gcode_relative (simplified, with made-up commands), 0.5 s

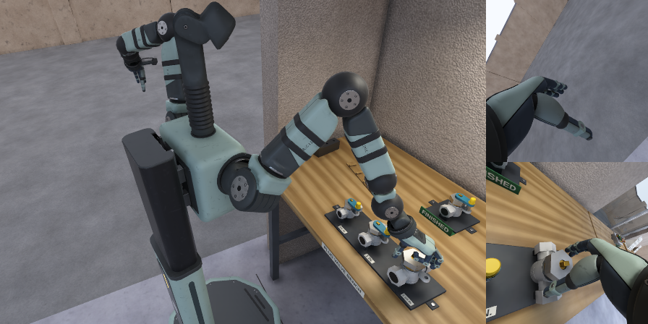R 385 -478 92, 0 0 -100, 58 -81 0, 76, tips 13 -5 105, 19 84 106, 5 84 105, -8 34 55. L 74 629 319, 0 3 -100, -31 -95 -2, 81, tips 13 10 103, 18 -89 104, 3 -89 105, -11 -90 102. Base. Camera -239 -703 810, 41 70 -58, 84 -54 -7

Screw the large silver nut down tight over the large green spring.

T1 G91 G1 X1.0 Y1.2 Z-2.0 A0.3 B0.0 C52.4 S76.3
T2 G91 G1 X-0.2 Y-0.6 Z0.3
